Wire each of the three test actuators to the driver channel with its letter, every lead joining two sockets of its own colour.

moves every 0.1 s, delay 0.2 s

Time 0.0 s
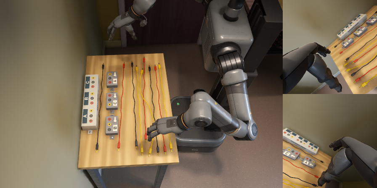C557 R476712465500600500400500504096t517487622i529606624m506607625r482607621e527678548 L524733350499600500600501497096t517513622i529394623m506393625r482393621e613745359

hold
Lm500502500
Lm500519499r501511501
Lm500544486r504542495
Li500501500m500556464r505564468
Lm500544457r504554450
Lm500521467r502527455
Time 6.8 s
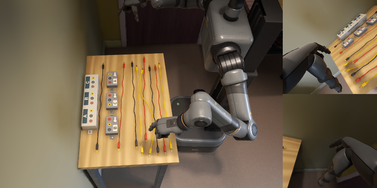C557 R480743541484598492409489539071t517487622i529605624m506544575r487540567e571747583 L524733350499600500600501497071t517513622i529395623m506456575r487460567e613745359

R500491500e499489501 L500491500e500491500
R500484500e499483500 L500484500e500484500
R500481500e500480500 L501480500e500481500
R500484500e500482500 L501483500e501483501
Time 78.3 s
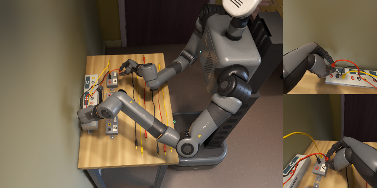C557 R472770455431573498506508600000t516535623i525558624m506545564r486543557e566767482 L436752384484579559589485544000t516465623i524443625m506455564r486457557e549743341

R486511498493510500500e481494497 L499523499507498500500e508508501
R482512499495508500500e481493499 L500529499505499500500
R480513499497505500500e484493498 L500531500503499500500
R481513499t501507498i499493498e488495497 L501528501
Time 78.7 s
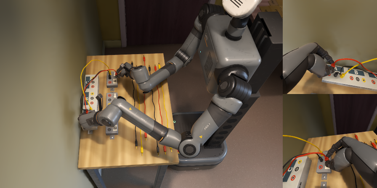C557 R465774454431572502522518596000t516535623i525558624m506545564r486543557e558764480 L436762384483572567588480544000t516465623i524443625m506455564r486457557e552747342

R483511499t501509498i499492498e490496498 L501520501
R487507500t501510497i499490497e491496501 L501511500
R492503500t502506498i500494498r500500499e492496503 L500504500
R497501500e496498503 L500501500
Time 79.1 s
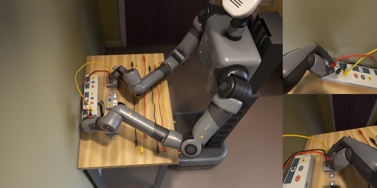C557 R458779454431573502523519595000t516536623i525558625m506545564r486543557e554763479 L436771384483572568587479544000t516465623i524443625m506455564r486457557e554749344

R499500500 L500500500
Rr500500501
hold
hold
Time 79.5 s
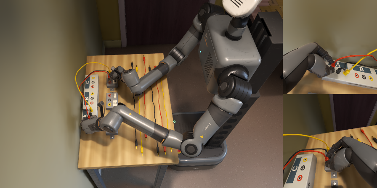C557 R457780454431573502523519595000t516536623i525558625m506545564r486543556e551761480 L436772384482572568587479544000t516465623i524443625m506455564r486457557e554749344

R500502500 L500501500
R500504500 L500503500
R500505499 L500504500501500500500
R500505499 L500504500
R500504500 L500504500
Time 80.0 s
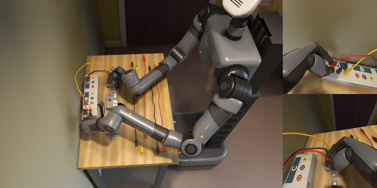C557 R457781453431573502523519595000t516536623i525558625m506545564r486543557e552762480 L436773384482571568587479544000t516465623i524443625m506455564r486457557e554750344

R500504500 L501504500
hold
R500501500500500499500 L500502501
hold
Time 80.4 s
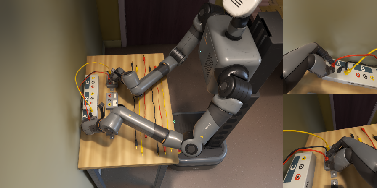C557 R457783453431572502523519595000t516536623i525558625m506545564r486543557e552762480 L436774384482571568587479544000t516465623i524443625m506455564r486457557e555750344

L500501500t503490497i499509497
Rt502508498i499493498m500499501 L500501500500501500500t504487496i499512496
R500503501500496500500t502512496i499489496 L499503500500504500500t504480492i498519492m500500501r500500501
R499505502500492500500i499488496r500500499 L498505500500507500500t505474489i498526488
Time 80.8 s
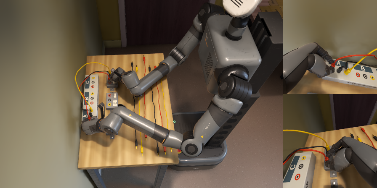C557 R457783453432573502523519595000t516536623i525558625m506545564r486543557e552762480 L436775384483571568588479544000t516464623i524443625m506455564r486457557e555750344

R498507503500491500500t503514496i499487495m500500499 L497508501500509500500t506471487i498528485m500501500
R498509502500493500500t504516494i499484493 L497511501499508499500t507471487i498530484m500500499r500500499
R498509501500502500500t504519493i498482492 L498511501499498499500
R497510500500513499500t505523491i499480491e491495487 L500513501500487499500
